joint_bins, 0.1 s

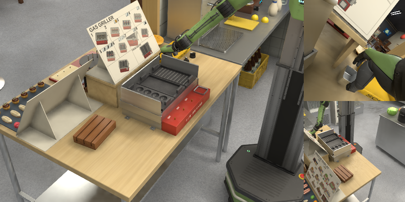R joints -15 46 48 -41 96, 181 -702 871, -10 -15 -98, 3 -99 15, 68, tips 15 5 124, 24 88 125, 6 88 125, -10 40 66. Torso joints 931. Base. Camera 1731 412 2008, -63 -49 -60, -62 79 0

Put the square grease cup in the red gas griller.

131 126 124 130 126 129 128 134 128 128 122 128 128 122 128 128 128 128 128 128 128 128
